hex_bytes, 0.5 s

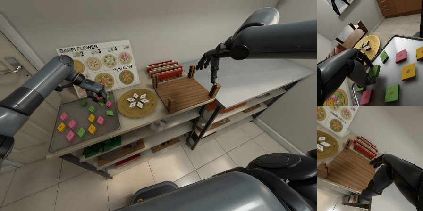R 222 268 442, 0 100 0, -25 0 97, 96, tips 17 -13 122, 29 106 123, 6 107 125, -18 107 121. L -333 439 432, 0 100 0, -100 0 -9, 15, tips 16 -23 123, 25 -66 125, 6 -43 70, -13 -40 62. Camera 497, 0 74 67, 100 0 0

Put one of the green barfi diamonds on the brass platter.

7FF7FF8008008008010008008008008008008008008008008008008007D43967C67F98047E5FFF8008008008008008008007FF7DD7FF7F37EA
